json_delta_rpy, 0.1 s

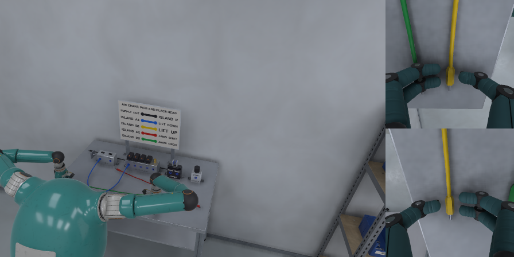R 334 -335 6, -1 0 -100, 100 -2 -1, 26, tips 0 -22 129, 12 21 130, -12 21 131. L 345 262 7, -1 0 -100, -100 2 1, 26, tips 0 22 130, 12 -21 131, -12 -21 131. Base. Camera -743 -681 1258, 84 13 -52, 20 -98 8

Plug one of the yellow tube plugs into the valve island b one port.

{"left": {"grip": 0.21}}
